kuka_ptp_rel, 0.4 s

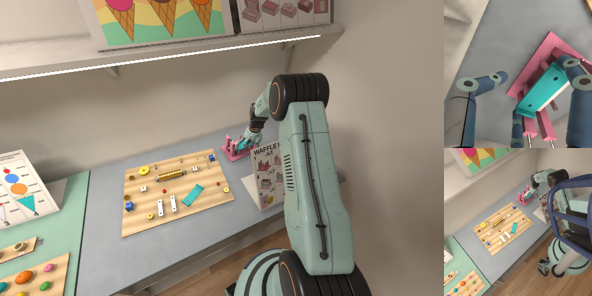R joints 22 47 85 6 40 -33, 553 -214 89, 8 1 -100, 99 11 8, 96, tips 0 -26 147, 63 35 149, -61 33 148. Torso joints 322. Base. Camera 41 178 754, 63 -28 -72, -40 -91 0

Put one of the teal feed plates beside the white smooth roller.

PTP_REL {A1 0.29, A2 1.06, A3 -0.09, A4 0.98, A5 -0.84, A6 -1.57}
GRIP(81.3)
